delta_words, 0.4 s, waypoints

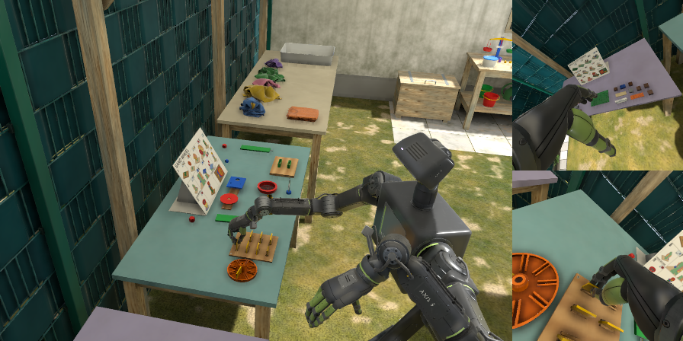R -54 1229 1435, 0 100 1, -98 0 20, 0, tips 14 40 124, 24 53 125, 6 55 125, -10 40 61, -21 40 54. L 202 811 698, 0 100 0, 99 0 12, 96, tips 15 12 123, 21 -106 124, 4 -106 125, -13 -107 122, -28 -104 102. Base. Camera 1282, 1 52 86, 100 -2 0

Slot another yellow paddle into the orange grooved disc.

R right 14 up 35 near 61 ccw 13 tipleft 1 open 1t502518493i498492497m500492496r500500497l500500498 L right 0 tipaway 0 B500500500
